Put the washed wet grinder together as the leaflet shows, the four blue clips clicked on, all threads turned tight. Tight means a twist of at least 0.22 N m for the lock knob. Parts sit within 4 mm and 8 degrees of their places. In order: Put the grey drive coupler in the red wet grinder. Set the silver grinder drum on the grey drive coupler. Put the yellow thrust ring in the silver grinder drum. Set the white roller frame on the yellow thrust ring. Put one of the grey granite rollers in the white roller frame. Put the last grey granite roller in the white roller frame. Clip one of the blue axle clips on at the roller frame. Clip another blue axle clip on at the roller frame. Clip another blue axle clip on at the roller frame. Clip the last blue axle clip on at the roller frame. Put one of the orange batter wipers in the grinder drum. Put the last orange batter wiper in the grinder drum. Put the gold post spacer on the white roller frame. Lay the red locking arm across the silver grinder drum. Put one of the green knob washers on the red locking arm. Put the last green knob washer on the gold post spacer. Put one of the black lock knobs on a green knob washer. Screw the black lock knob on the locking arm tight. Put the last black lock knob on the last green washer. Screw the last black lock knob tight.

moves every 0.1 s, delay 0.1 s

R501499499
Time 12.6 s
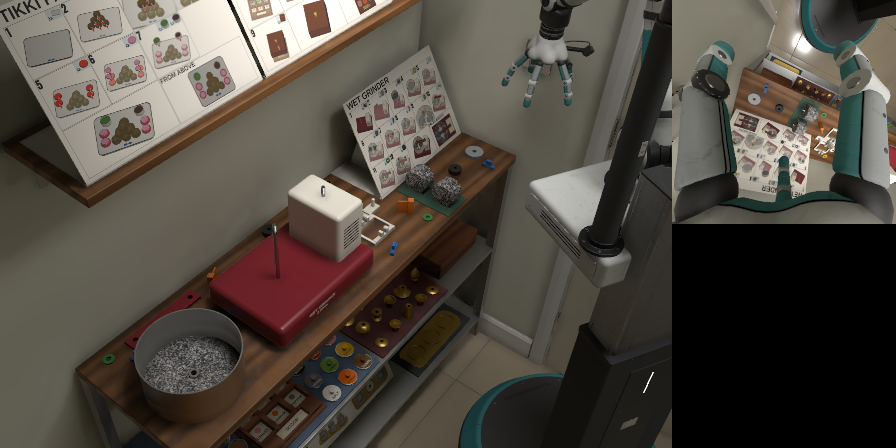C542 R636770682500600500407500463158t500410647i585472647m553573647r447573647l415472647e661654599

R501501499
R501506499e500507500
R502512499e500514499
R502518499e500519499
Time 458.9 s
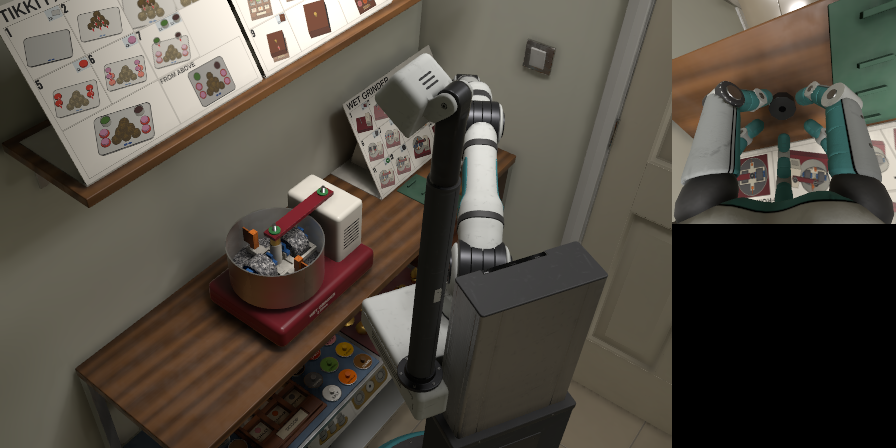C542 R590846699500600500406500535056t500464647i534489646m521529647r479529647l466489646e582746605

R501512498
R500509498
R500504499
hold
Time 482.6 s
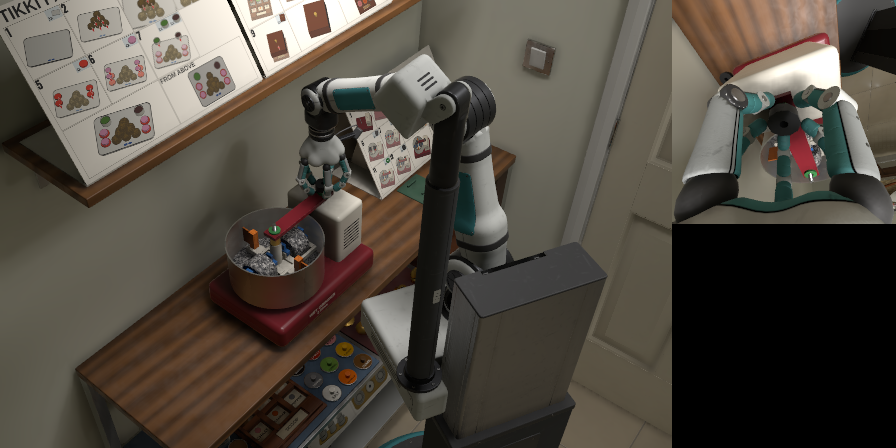C542 R494793608501600500471500404047t500468647i530490647m518525647r481525646l470490646e558692539

R502499499500449500500
R501499499500456500500
R501499500500475500500
hold
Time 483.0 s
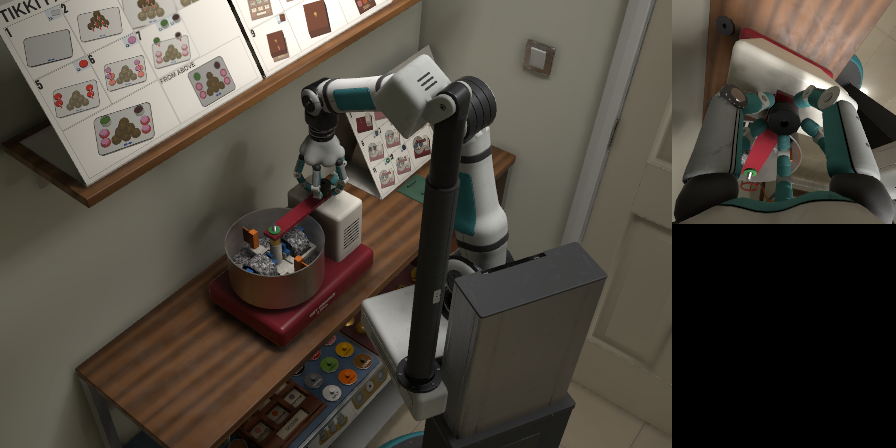C542 R494793608501600500543500410047t500468647i530490647m518525647r481525646l470490646e558692539

hold
R502499499t500501500i499500500m500499500r501500500
R502499499500502501500t500504500i495501500m498497500r503497500l503501500
R502499499500504501500t500505500m497496500l504501500
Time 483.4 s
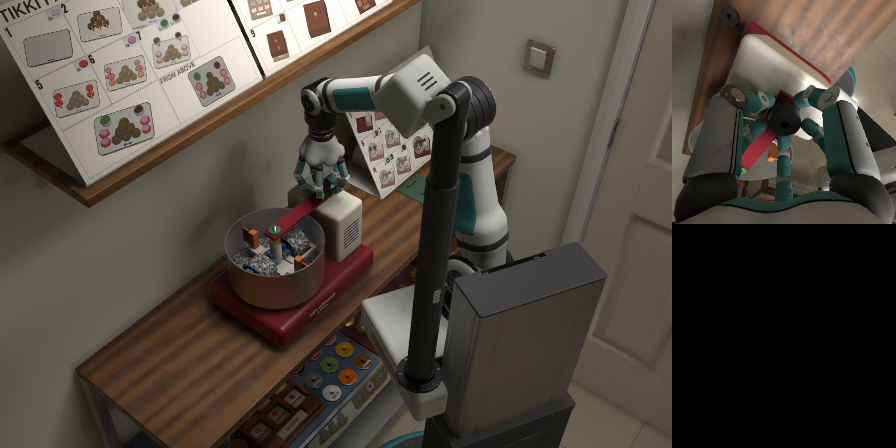C542 R494793608501600500549499413047t500469647i530490647m518525647r481525646l470490646e558692539

R501499499500508500500t500505500i494502500m497496500r503496500
R501499499500524500500t500505500m497496500r503496500l504501500
R501499499500542500500t500500499i499501499l504501500
R502499499500550500500t500503499i495502498m498497499r501498499l502501500
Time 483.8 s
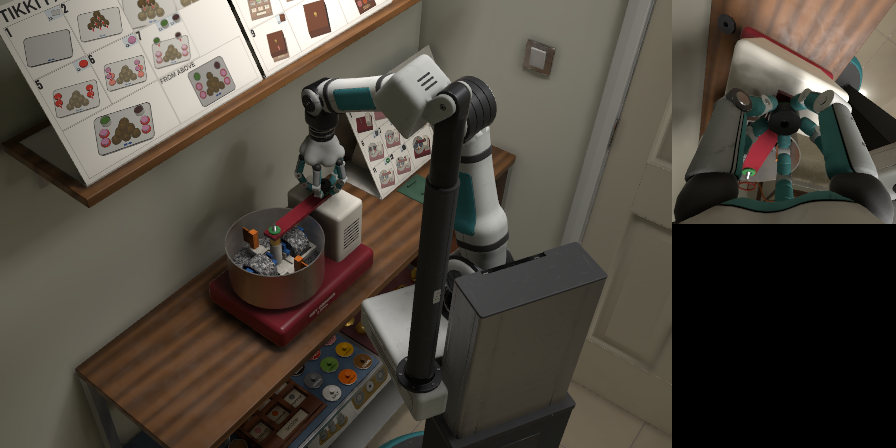C542 R494793608500600500532500405037t500474647i525491647m516522647r484521647l474492646e559692539

R502499499500551500500t500509496i488504494m493491495r506492495l508503496
R502499499500551500500t500514494i481507491m489486491r510487492l515505492
R501499499501551500500t500516492i479507489m488483489r512484490l518506490
R501498499501551500500r511485490
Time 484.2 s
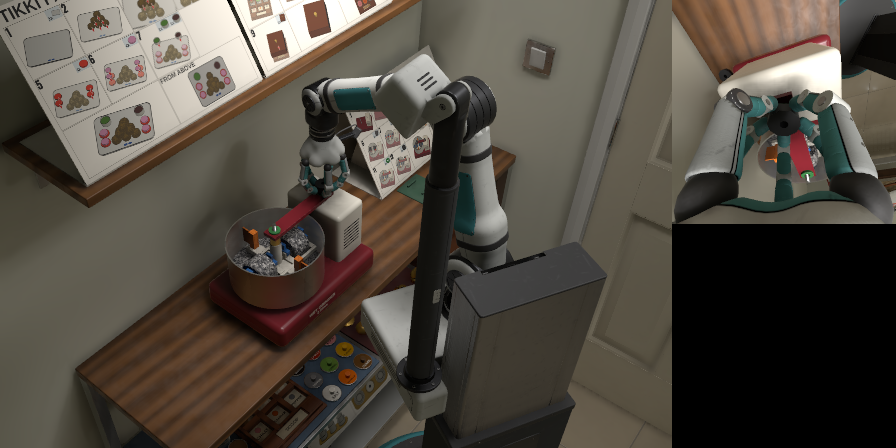C542 R494794608500600500457500410033t500474647i523492646m514520646r486519646l477492646e559692539

R501498499500551500500
R501498499500552500500
R501498499500552500500
R502498499500551500500
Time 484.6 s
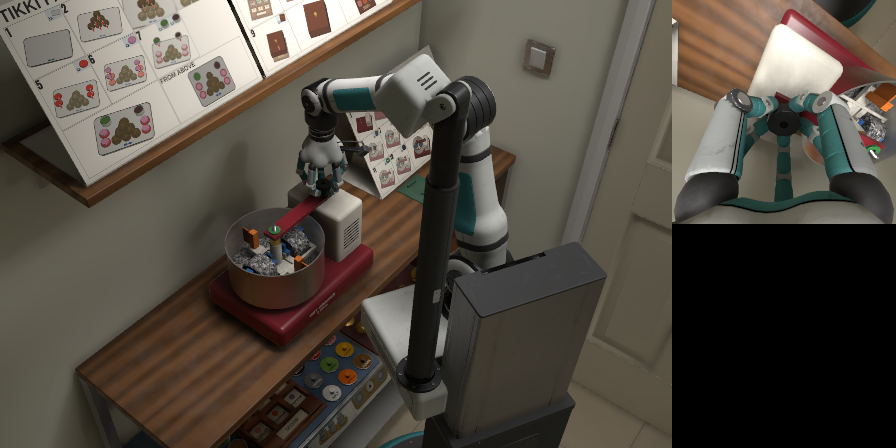C542 R494794608501600500406501466032t500475646i523492646m513520646r486519645l477492645e558692539

R501498498500551500500m491483490
R501498498500551500500
R501498498501551500500
R501498498501551500500
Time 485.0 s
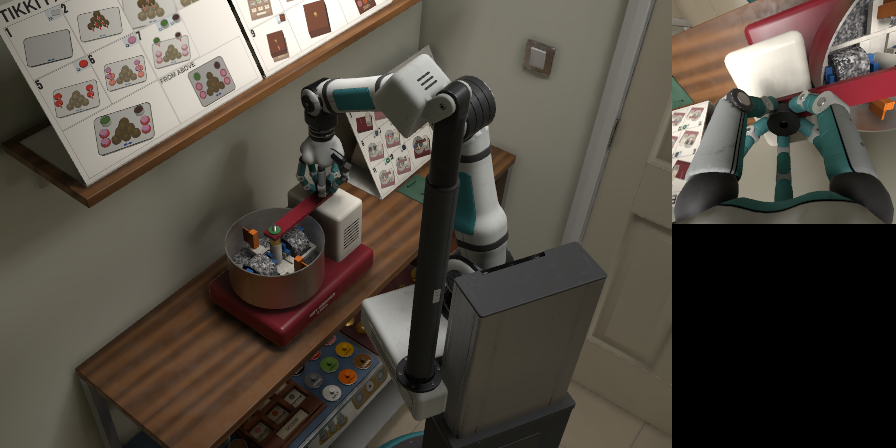C542 R494794608501600500409501542033t500475646i523493646m513520646r486519645l477492645e558692540

R501497498500551500500
R501497498500552500500
R501497498500552500500i480505489m492482489
R501497498500551500500
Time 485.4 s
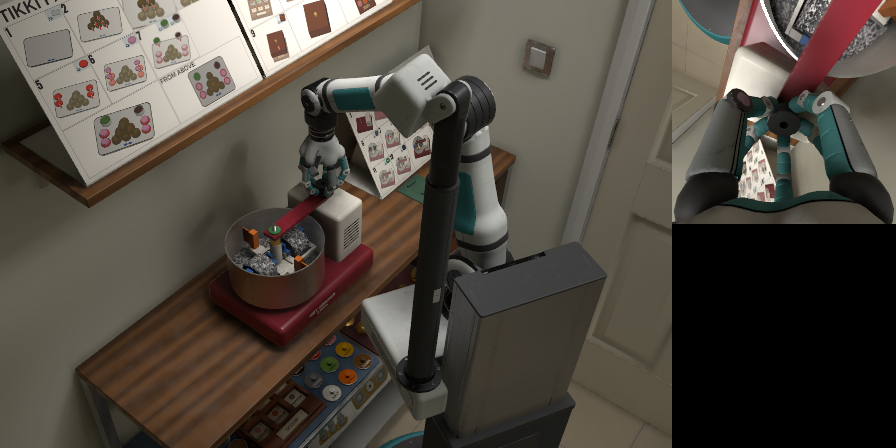C542 R494794608501600500456501590033t500475646i523493646m513520646r486519645l477493645e558692540

R501497499500551500500
R501497499501551500500
R500497499501551500500
R500497499500551500500
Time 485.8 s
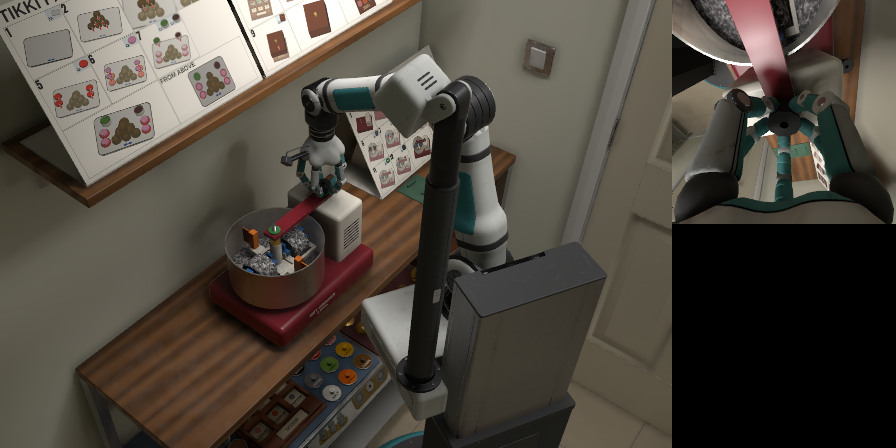C542 R494794608501600499542500591033t500475646i523492646m514520646r486519646l477493645e558692540

R501497499500552500500
R501497499501552500500
R501497499501551500500
R501497499500551500500
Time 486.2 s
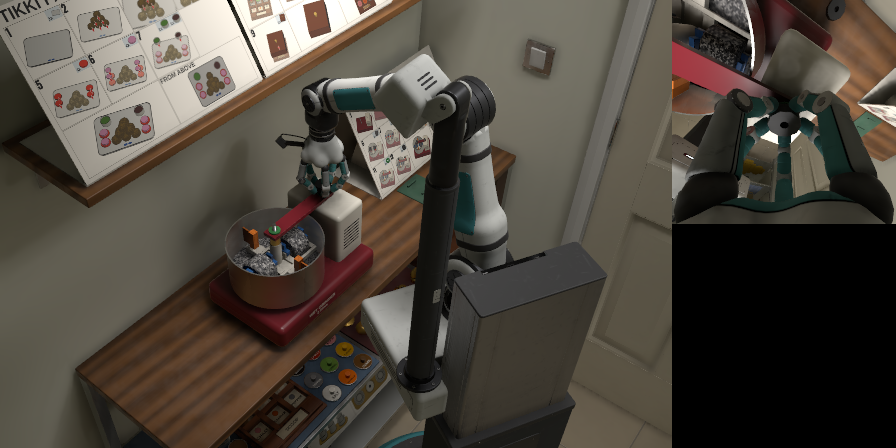C542 R494794608501600499594499535033t500475646i523492646m514520646r487519645l478493645e558692540

R501497499500551500500
R501497499501551500500m491481489r509484491
R501497499501538500500
R501497499500517500500
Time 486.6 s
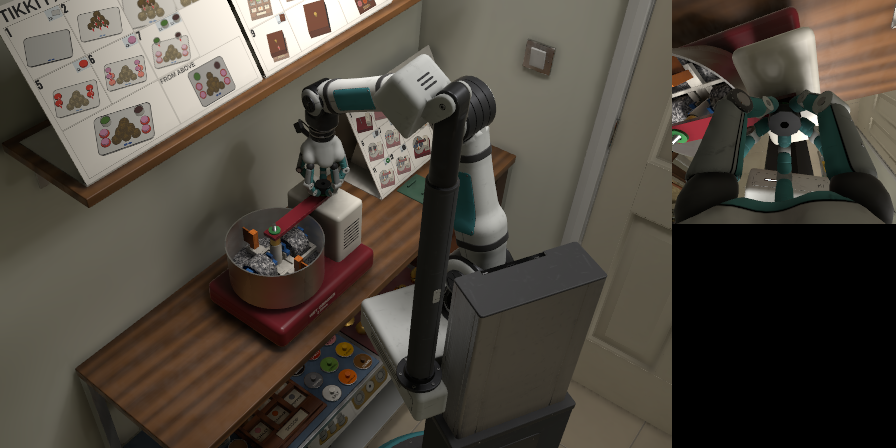C542 R494794608501600500591499459033t500475646i523492646m514520646r487519645l478493645e559692539

hold
Rt500514493i481505490m492483490r507486492l514504492
Rt500510496i486504494m494487494r504490495l510503495
Rt500505498i493502497m497494497r502495498l505501498
Rt500500499i499500500m500499500r501500500l501500500
R501498499500499500500t500500499i500500499m500500499r500501500l499500500
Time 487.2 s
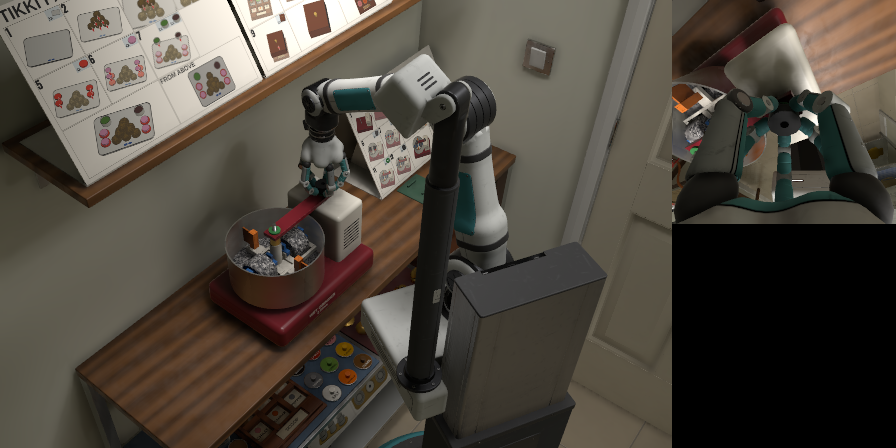C542 R494794608501600500584499446034t500475647i524492647m515520646r486520646l477493645e558692539

Rt500500499
R501499500500496500500t500499500i500500499m500500499r499500499l499500499
R502499500500493500500i500499499m501500499r499501499
R502499499500480500500t500496500i504498500m503503500r497504500l496499500
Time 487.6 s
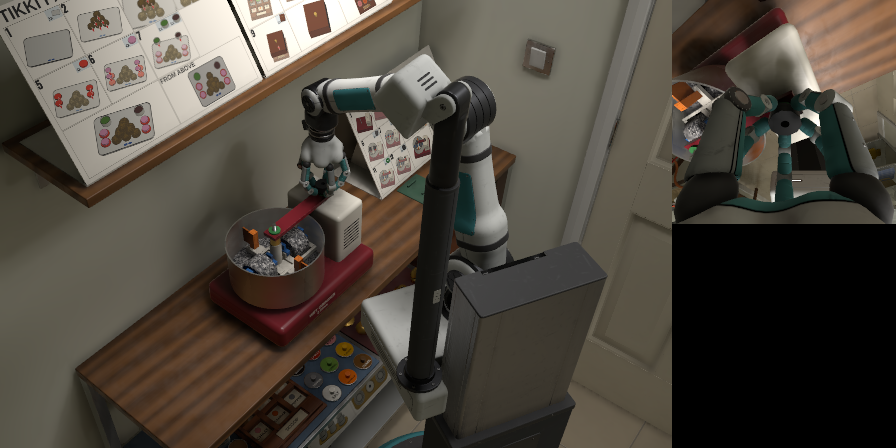C542 R494794608501600500586499449037t500473646i526492647m516522646r486521646l476492646e558692540

R501499499500463500500t500496500i505498500m504504500r496504500l495498501
R501499499499453500500r497503501l495498501
R502499500499450500500t500498500i502500500m501501500r498502501
R502500500499449501500
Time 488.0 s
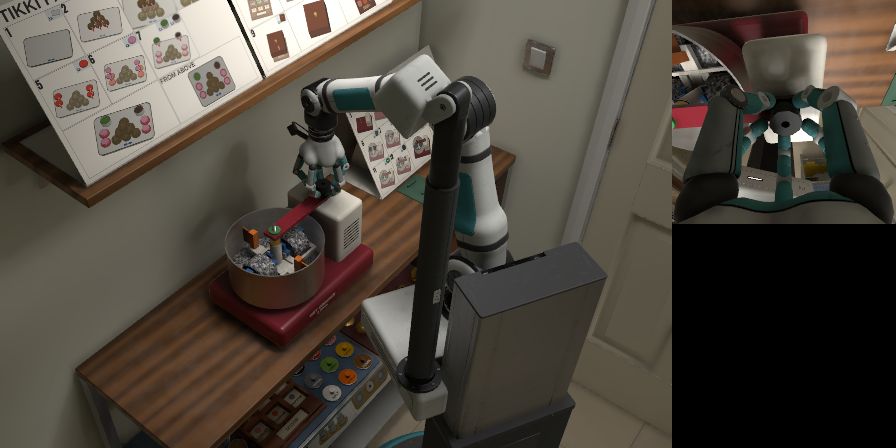C542 R494793608501600500599499486045t500470646i529490646m519525646r483524646l472491646e558692540

R502499499500449501500
R502499499500449500500
R501499499500449500500
R501499500499449500500
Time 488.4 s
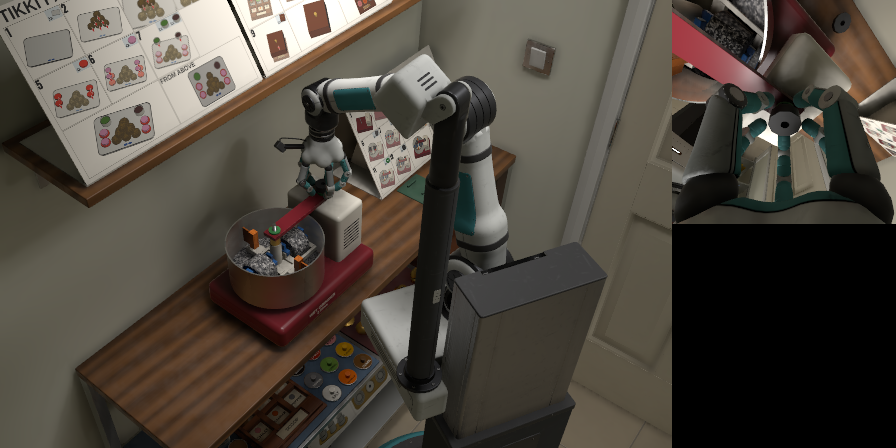C542 R494794608501600500575500567048t500468646i530490646m519526646r482526647l470490646e558692540

R501499500499449500500
R502499500500449500500
R502499499500449501500
R501499499500450501500
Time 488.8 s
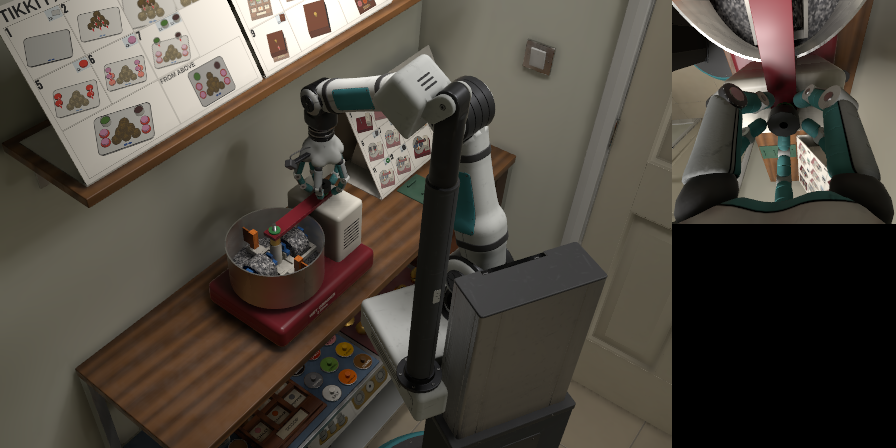C542 R494794608501600500506500600048t500468646i530490646m519526646r482526647l470490646e558692540

R501499499500450500500
R501499499500449500500
R502499499499449500500
R502499500499449500500
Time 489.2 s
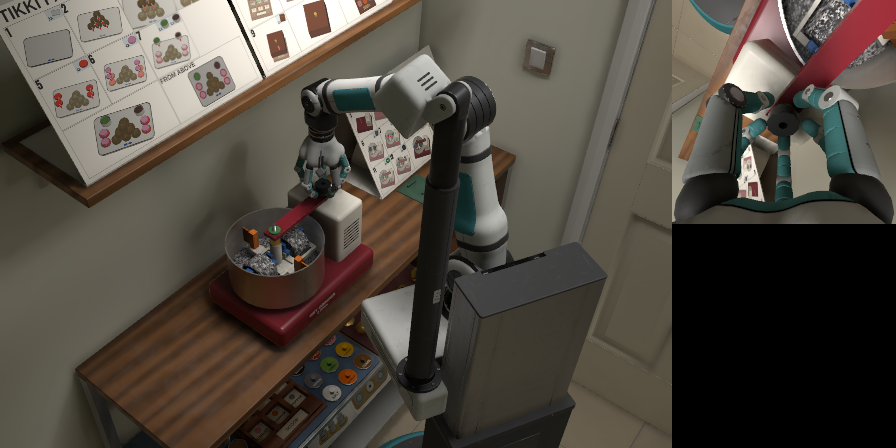C542 R494794608501600500442500582048t500468646i530490646m519526646r482526647l470490646e558692539

R501499500500449500500
R501499499500449500500
R502499499500449500500
R502499499500449500500
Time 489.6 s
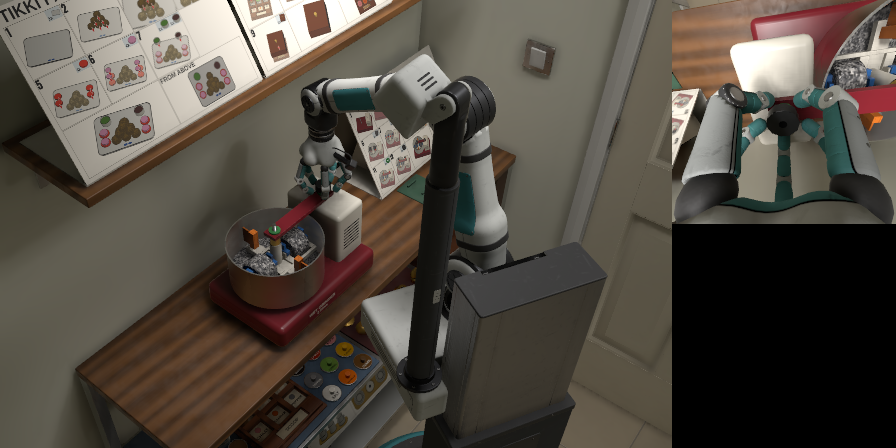C542 R494794608501600500400501508048t500468646i530490646m519526646r482526647l470490646e558692540

R501499499500450500500
R501499500500450500500
R502499500499449500500
R502499499499449500500
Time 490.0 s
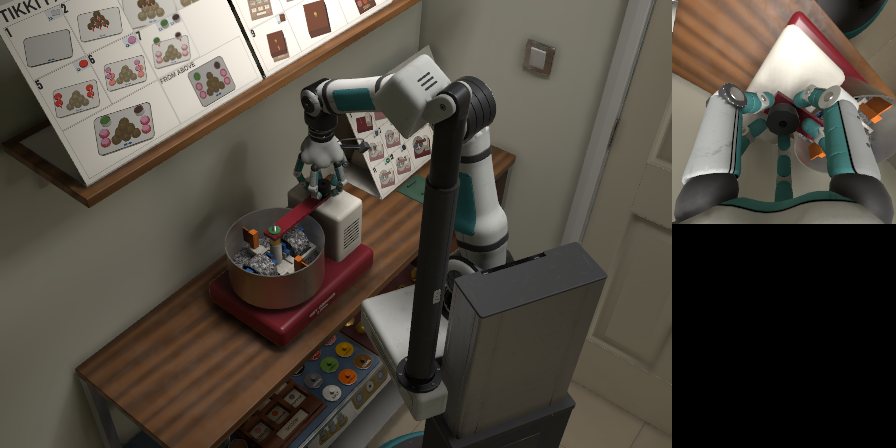C542 R494794608501600500423501436048t500468646i530490646m519526646r482526647l470490646e558692539

R501499499500449501500
R501499499500449501500
R502499499500449500500
R502499500500449500500
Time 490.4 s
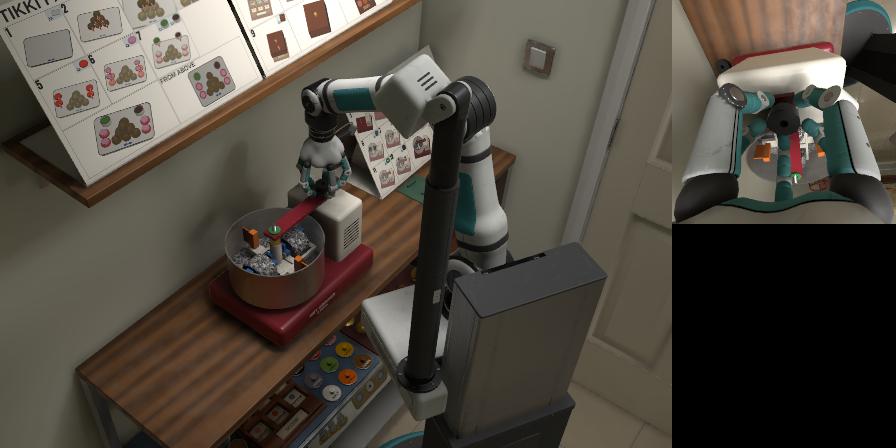C542 R494794608500600500490500400048t500468646i530490646m519526646r482526647l470490646e558692539

R501499500500456500500
R501499500500475500500
hold
R502499499
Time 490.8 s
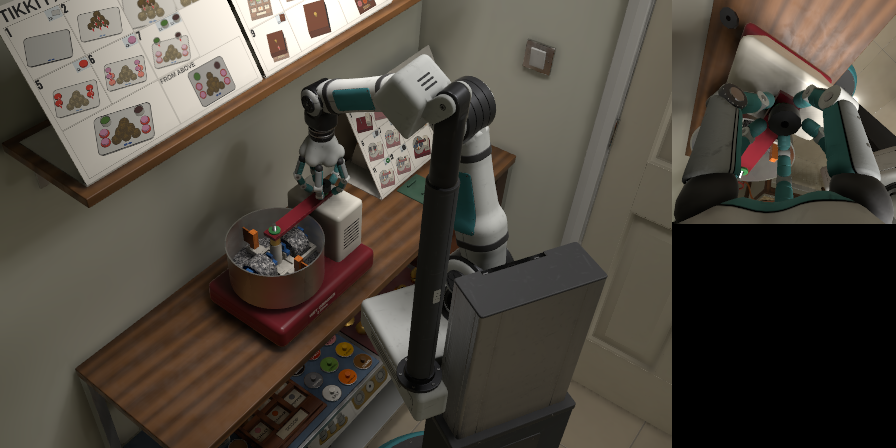C542 R494794608501600500549500413048t500468646i530490646m519526646r482526647l470490646e558692540

hold
Rt500501500i498501500m499499500r501498500l501501500
R501499499500501501500t500504500i496501500m498497500r503496500l504501500
R501499499500503501500i496501500
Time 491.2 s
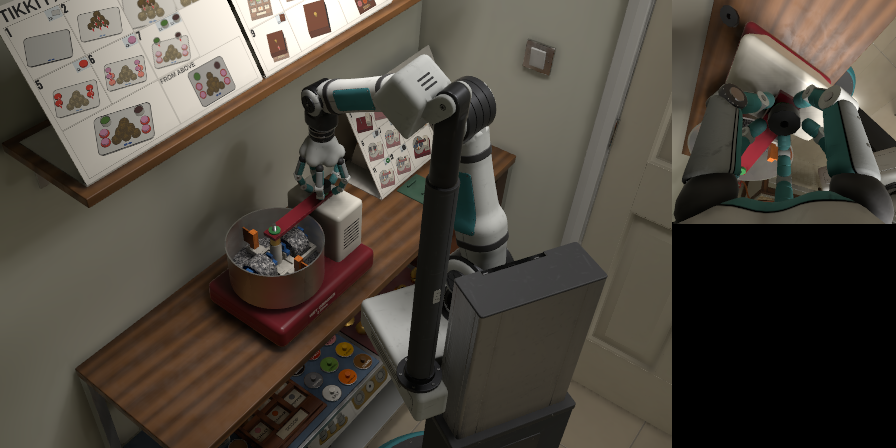C542 R494794608501600500549500413047t500468646i530490646m519526646r482525647l470490646e558692539

R502499500500504500500t500504500i496501500m498497500r503496500l504501500
R502499500500510500500t500504500i496501500m498497500r503496500l504502500
R501499499500528500500t500504500i496501500m498497500l504502500
R501499499500544500500i499500500m498497500
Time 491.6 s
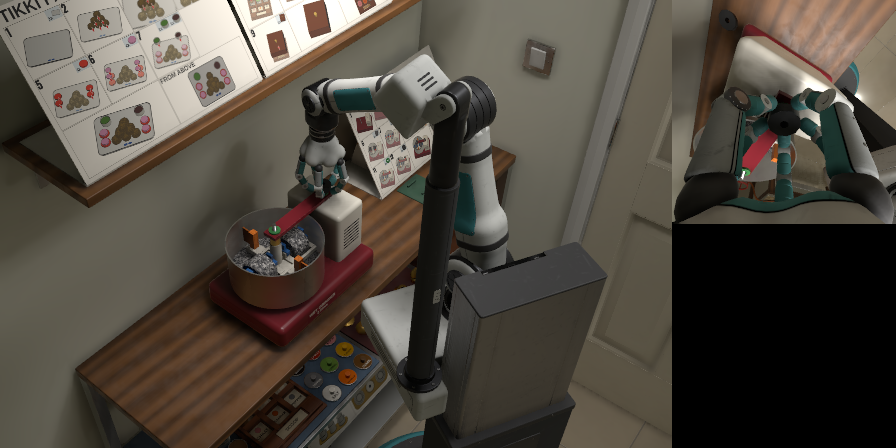C542 R494794608500600500541500409037t500473646i526491647m516522646r485521647l474492646e558692539

R501499499500550500500t500503499i495502498m497497499r503495498l504501498
R502499499500551500500t500508496i487505493m492491494r507489493l512503494
R502499499501551500500t500514493i480508489m488485490r511483489l519505490
R502498499501551500500t500514493m488485490r511484489l519506490
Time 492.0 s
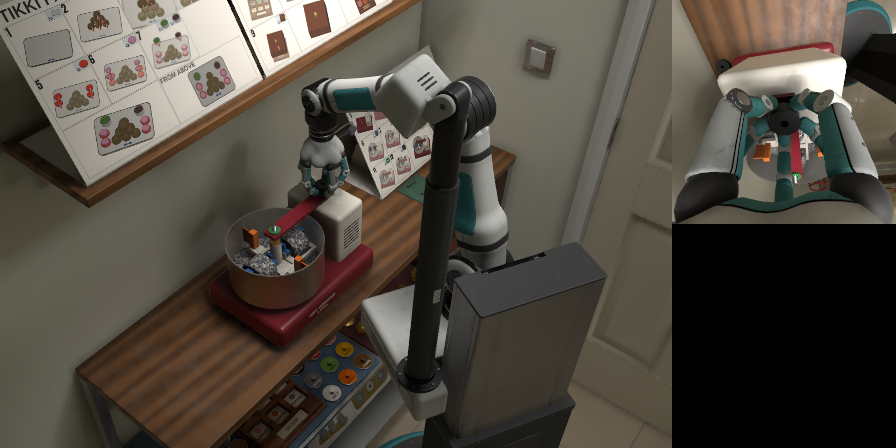C542 R494794608500600500471500404034t500475646i524491646m516521646r486519646l476492646e558692540

R502498499500552500500i481507490l519506490
R502498499500552500500
R501498499500551500500r512484490
R501498498500551500500i481506490
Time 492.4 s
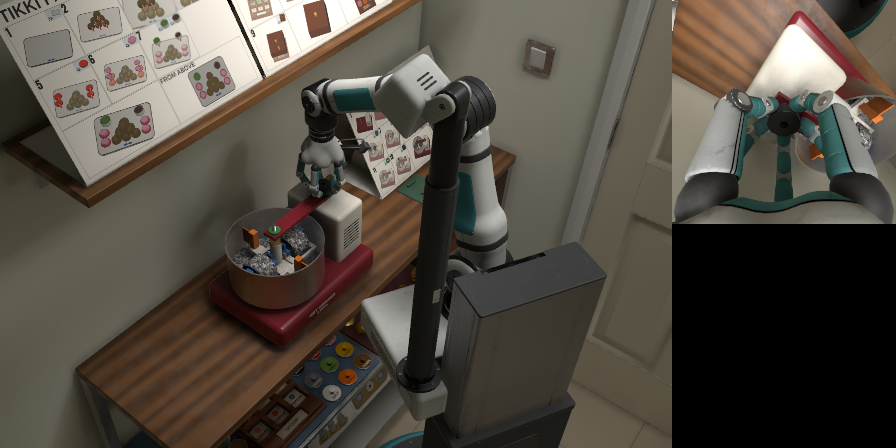C542 R494794608501600500417501444032t500475646i523492646m515520645r486518646l477492646e558692539

R502498498500551500500
R502498498500551500500
R501498498500551500500
R501498498500552500500
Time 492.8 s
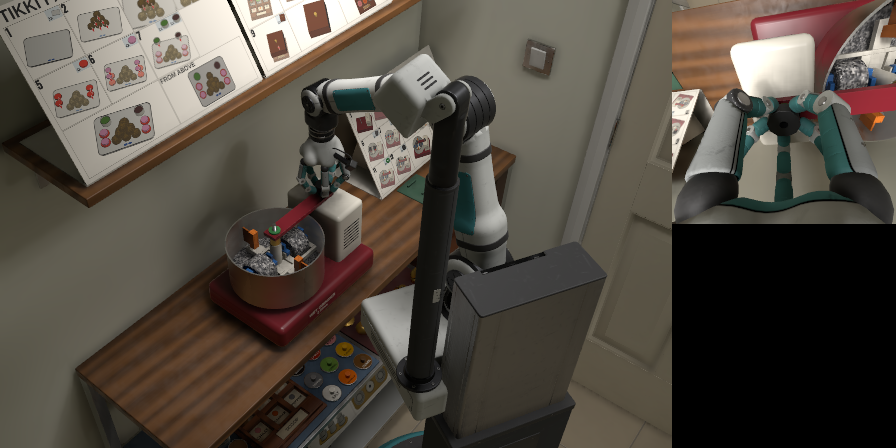C542 R494794608501600500404501528032t500475646i523492646m515520645r486519646l477492646e558692540

R501497498501552500500
R501497498500551500500
R501497498500551500500
R501497498500551500500
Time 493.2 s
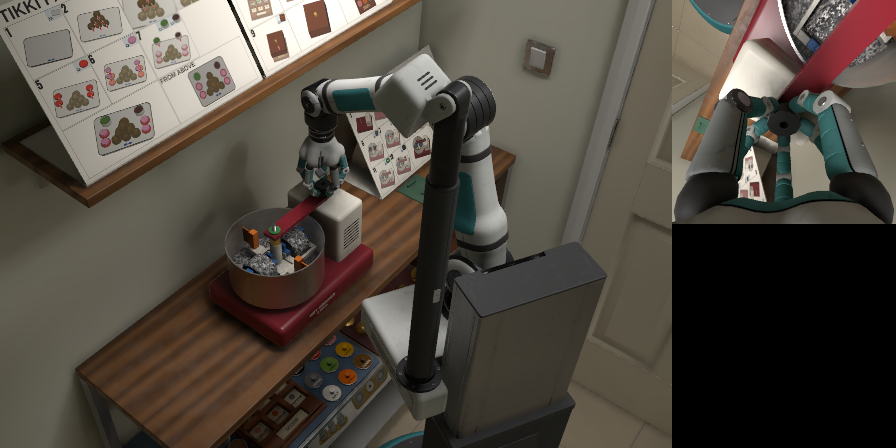C542 R494794608501600500452501588033t500476646i523493646m515520645r486519646l477492646e558692540

R501497498500551500500
R501497498500551500500
R501497499501551500500
R501497499501552500500
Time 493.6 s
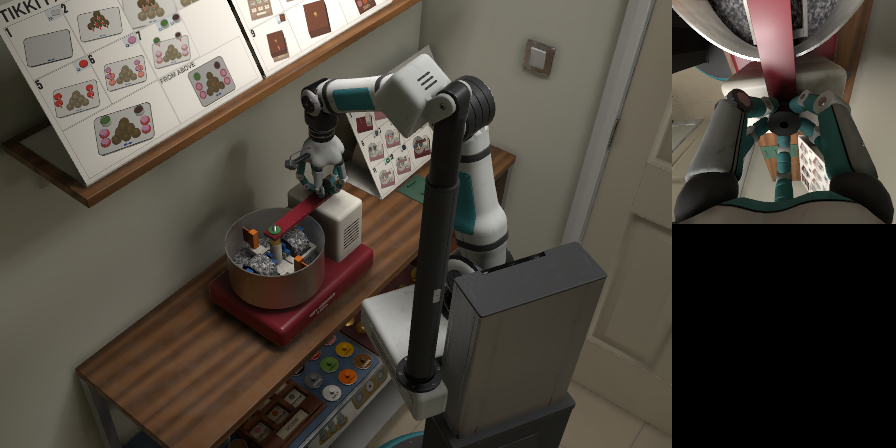C542 R494794608501600499527500596033t500476646i523493646m515521646r486519646l477493646e558692540

R501497499500552500500t500513493i481504490m489484490r512483488l519507489
R500497499500551501500
R500497499501551500500
R501497499501551500500
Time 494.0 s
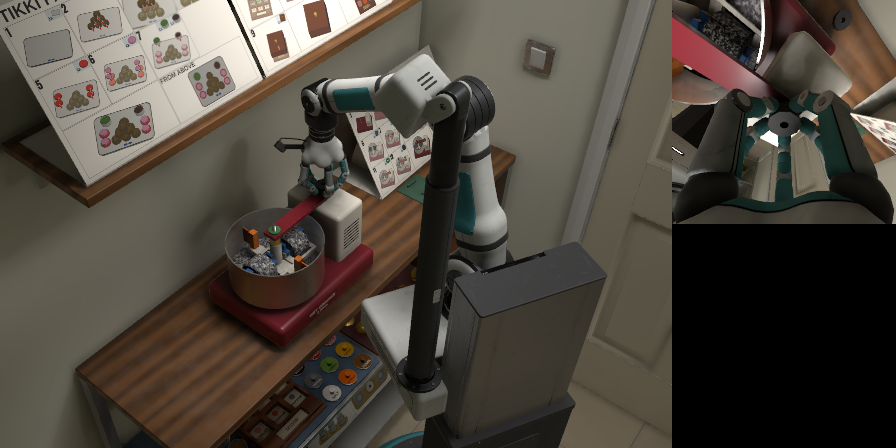C542 R494794608501600499587500549032t500476646i523492646m515520646r487519646l477493646e558692540

R501497499500551500500
R501497499500551500500
R501497499501550500500
R501497499501534500500
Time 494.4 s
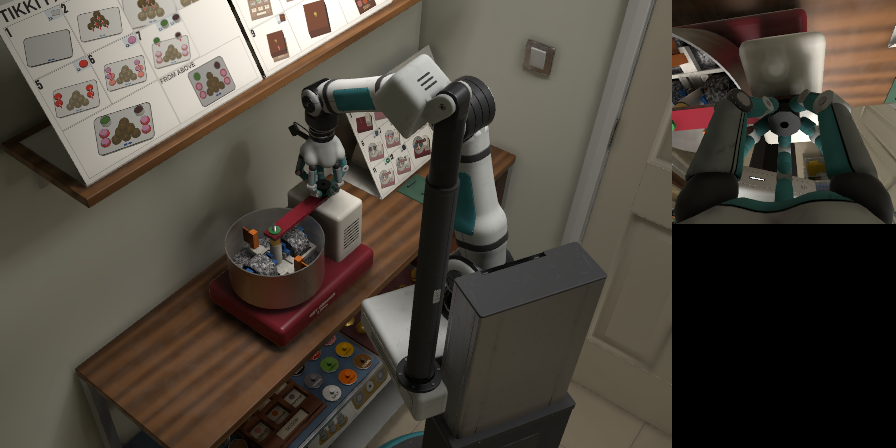C542 R494794608501600499596499474032t500476646i523492646m516520646r487519646l477493646e558692540

R501497499500513500500
Ri481506490m488485490r510483489l518506490
hold
hold
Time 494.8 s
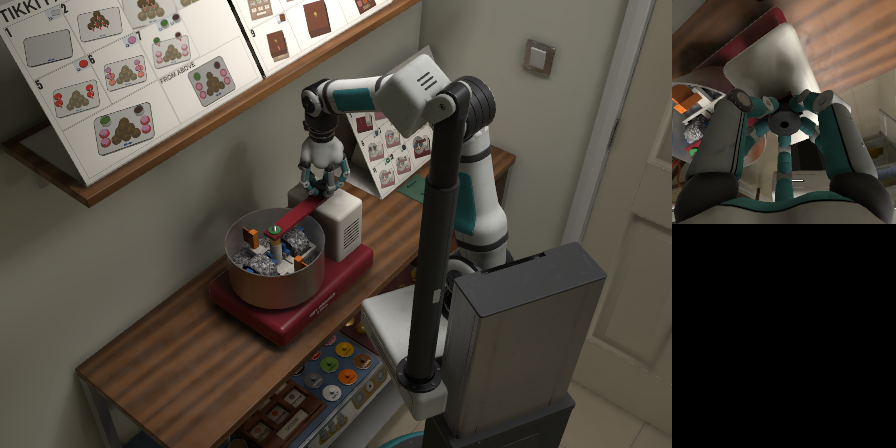C542 R494794608501600500584499446032t500476646i523492646m516520646r487519646l477493646e558692540

hold
Rt500508496i488504494m492491494r506489494l511504494
Rt500501499i498501499m499498499r501498499l502501499
R501497499500499500500t500499500i501500500m501500500r500501500l499500500
R501498499500498500500
R501499500500495500500t500499500m500500499r500500499l499500500
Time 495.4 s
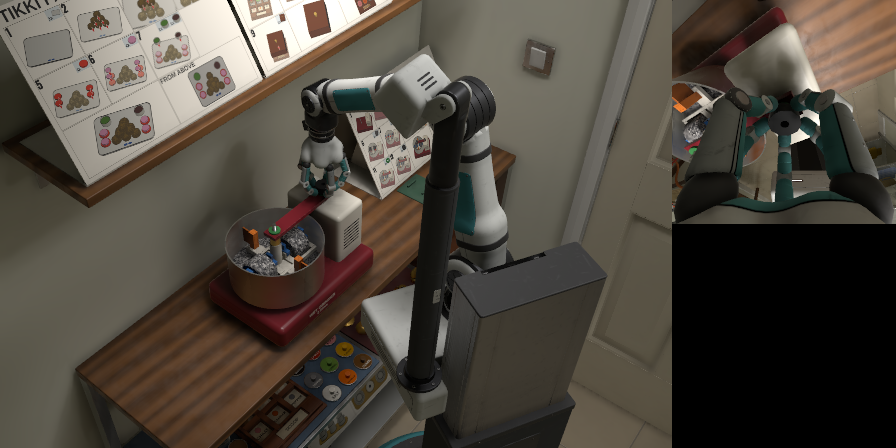C542 R494794608501600500585499447035t500474646i525492646m517521646r486520646l476492646e558692540

R502499500500490500500i500499500r499500500
R502499499500474501500t500496500i503498500m502503500r498503500l496499500
R502499499499457501500t500497500r498503500
R501499499499450500500i503498499
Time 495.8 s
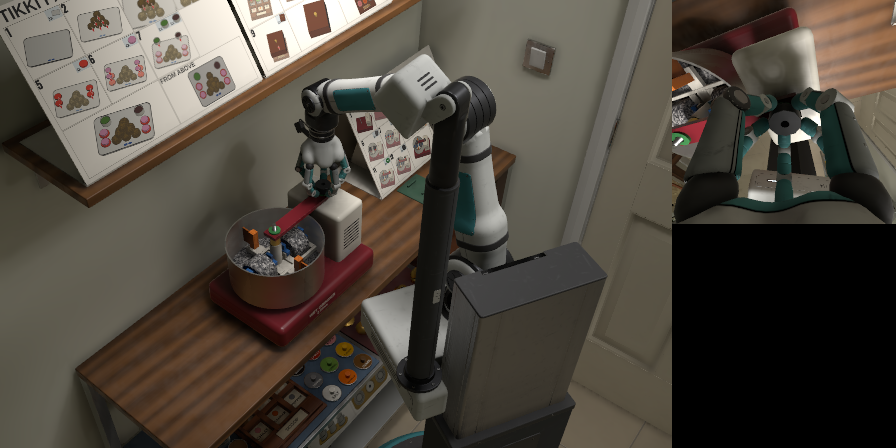C542 R494794608500600500597500474040t500472646i528491647m518523646r485522646l473492646e558692540

R501499500500450500500t500499500m500501500r498503500l498499500
R502500500500449500500t500498500i501500500r498502500
R502499499500449500500m500501500r498502500l498499500
R501499499499449500500
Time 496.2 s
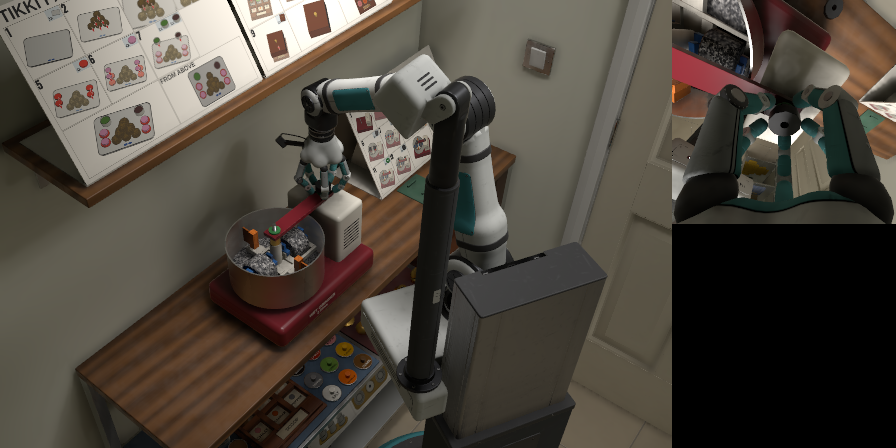C542 R494794608501600500587499549045t500469646i530490646m519525646r482525646l471491646e558692540

R501499499499449500500i501500500
R502499500500450500500
R502499500500450501500
R501499499499449501500
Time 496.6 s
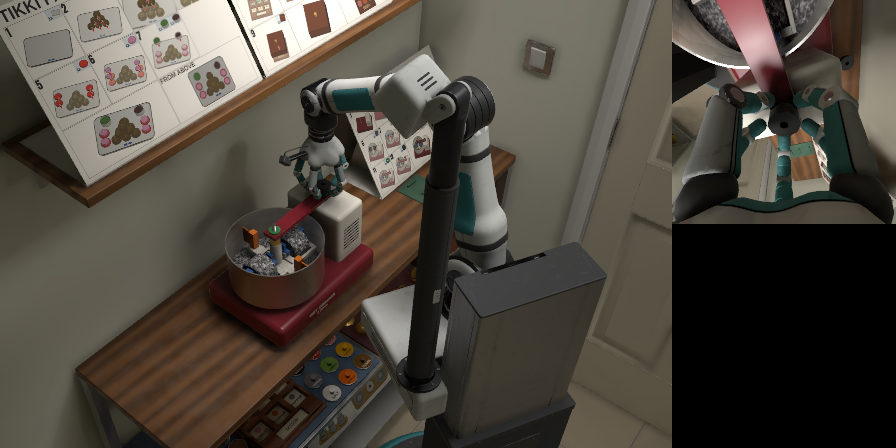C542 R494794608501600500537500593047t500469646i530490646m519525646r482526646l470490646e558692540

R501499499499449500500
R501499499500449500500
R502499499500449500500
R502499499500449500500
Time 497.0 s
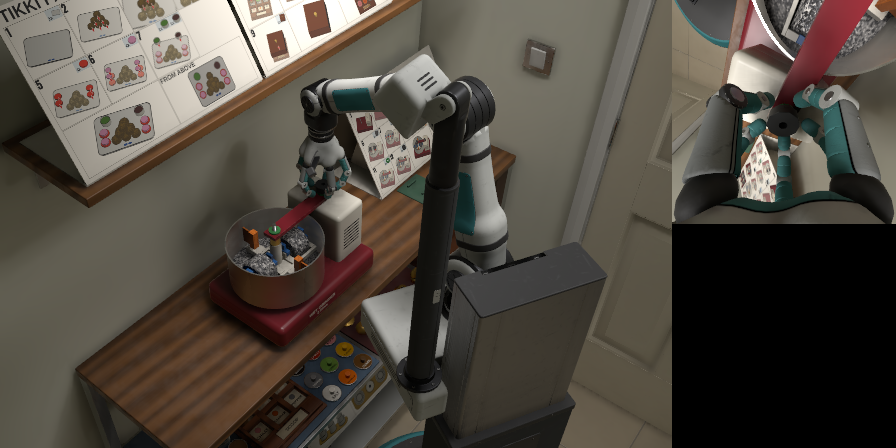C542 R494794608501600500452501588047t500469646i531490646m519525646r482526646l470490646e558692540

R502499500499449500500
R501499500499450500500
R501499500500450500500
R501499499500449500500
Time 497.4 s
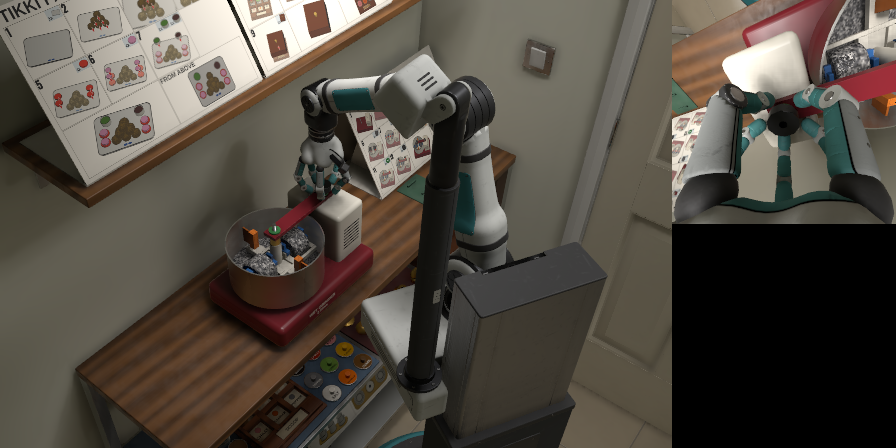C542 R494794608501600499408501539047t500469646i531490646m519525646r482526646l470490646e558692540

R502499499500449500500
R502499499500449501500
R502499499499449500500
R501499500499449500500
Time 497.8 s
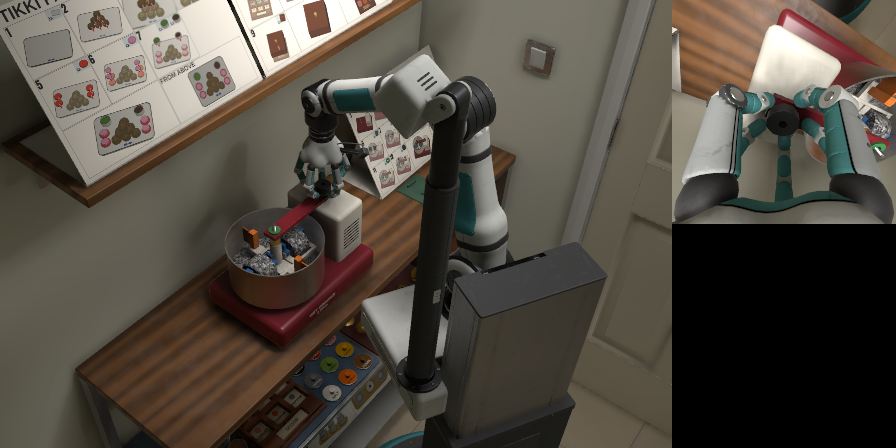C542 R494794608501600500411501454047t500469646i531490646m519525646r482526646l470490646e558692539

R501499500500449500500
R502499499500450501500
R502499499500450501500
R501499500500449500500
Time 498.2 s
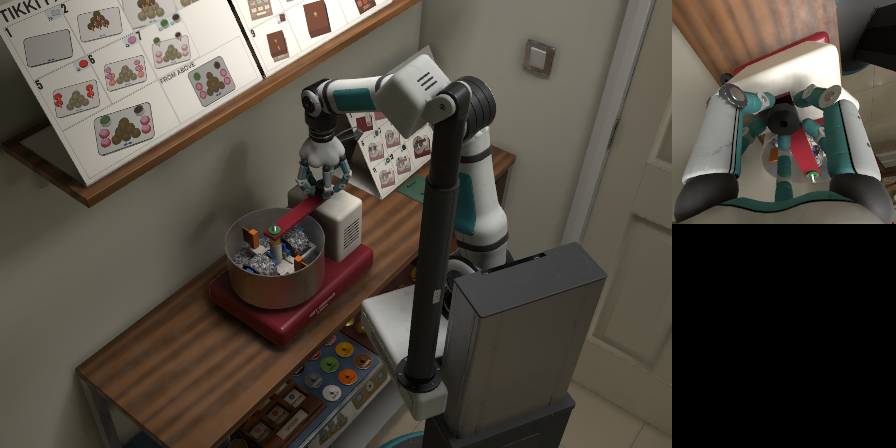C542 R494794608500600500469500405047t500469646i531490646m519525646r482526646l470490646e558692539

R501499500500449500500
R501499499499450500500
R502499499500463500500
R502499499500483500500
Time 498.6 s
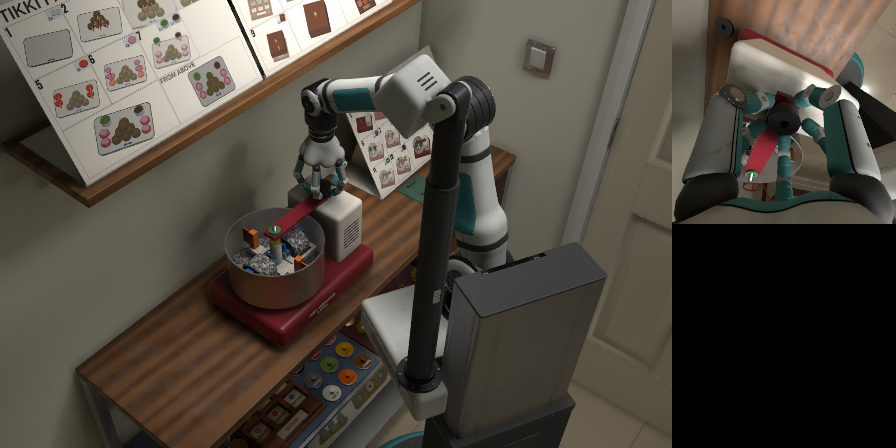C542 R494794608501600500542499409047t500469646i531490646m519525646r482526646l470490646e558692540

hold
hold
R501499500500501501500i499500500m499500500r501499500l501500500
R501499500500502501500t500503500i496501500m498497500r502496500l504501500
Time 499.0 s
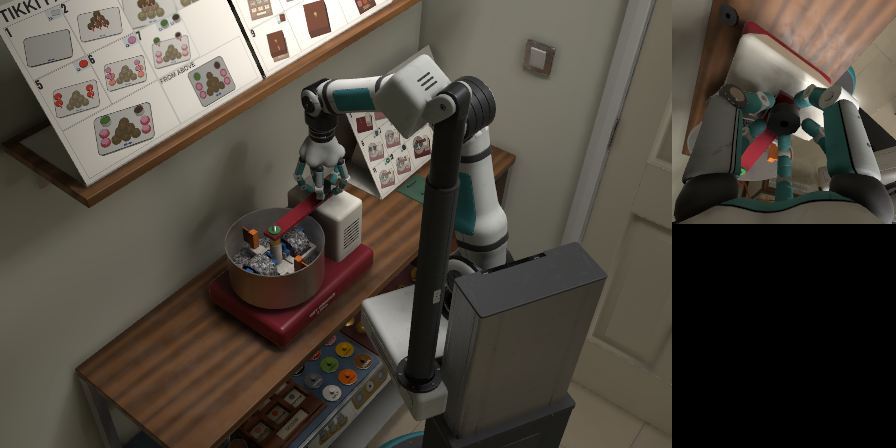C542 R494794608501600500549499413047t500469646i531490646m519525646r482526646l470490646e558692540

R502499499500504500500
R502499499500508500500t500503500i496501500m498497500r502496500l504501500
R501499499500525500500t500503500i496501500m498497500r503496500l504501500
R501499499501542500500t500503500i496502500m498497500l504501500
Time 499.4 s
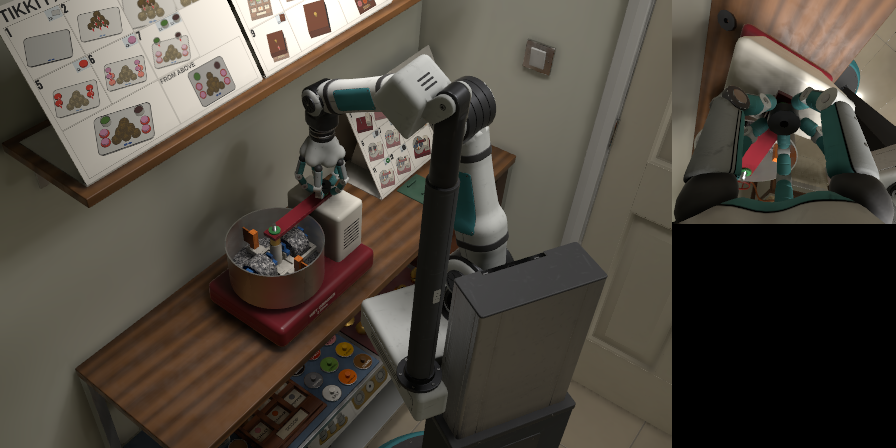C542 R494794608500600500538499408040t500472646i527491646m517522646r484522646l474491646e558692540

R501499499501550500500t500503500i496502500m497497500
R501499499500552500500t500501500i497501499m498498499r502498499l502501499
R502499500500552500500t500507497i490504495m494492495r506491495l510504495
R502499499500551500500t500513494i483506490m490486491r511485490l517506491
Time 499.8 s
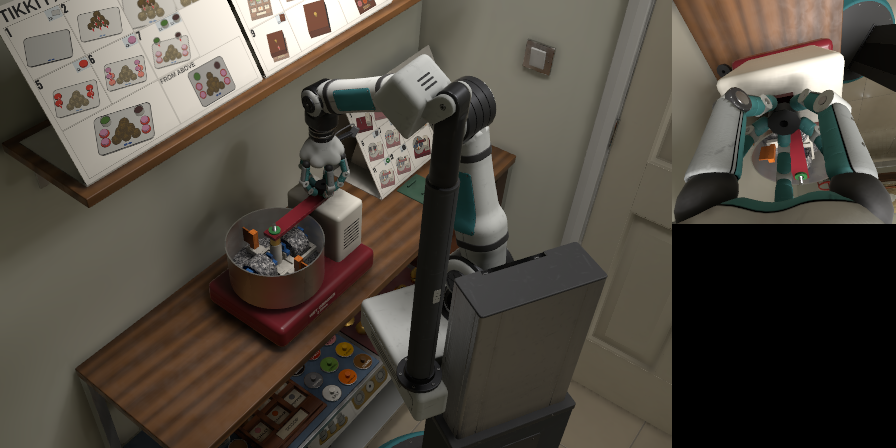C542 R494794608501600500464500407035t500473647i524491647m515521646r486520646l476492646e558692540

R502499499501551500500t500514493i481507489m489484490r512483489l519506490
R502498499501552500500r511484490
R502498499500548500500i482506490
R502498499500541500500
